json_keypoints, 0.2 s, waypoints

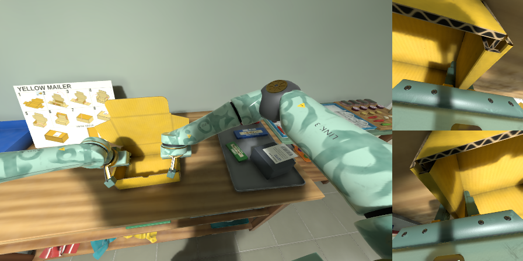R 537 -14 37, 44 -1 -90, 8 100 3, 30. L 556 217 22, 42 -3 -91, 7 100 0, 9. Base. Head -13 42. Camera 171 -18 516, 72 -16 -67, -22 -98 0
{"right": {"points": [483.8, -12.8, 144.8, 535.2, -38.4, 36.6, 539.2, 11.1, 38.1]}, "left": {"points": [506.1, 221.3, 131.0, 557.1, 231.6, 21.9, 555.0, 202.8, 22.0]}, "base": [0.0, 0.0, 0.000], "head": [-0.219, 0.742]}

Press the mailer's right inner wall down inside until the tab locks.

{"right": {"points": [485.4, -21.9, 141.1, 537.3, -31.6, 32.4, 539.5, -2.5, 34.8]}, "left": {"points": [506.4, 221.0, 127.6, 558.8, 226.4, 19.3, 557.3, 206.4, 19.4]}, "base": [0.3, 0.1, 0.000]}
